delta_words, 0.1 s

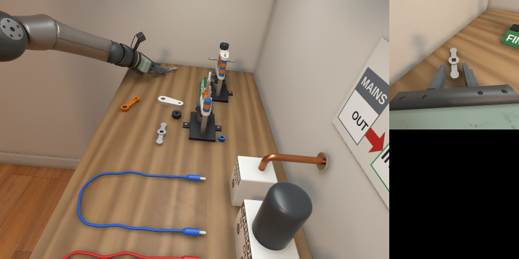R -94 467 927, 68 47 56, 63 0 -77, 35. Base. Camera 493, 7 64 76, 99 -10 0

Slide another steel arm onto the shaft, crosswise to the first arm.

R down 9 B500500500
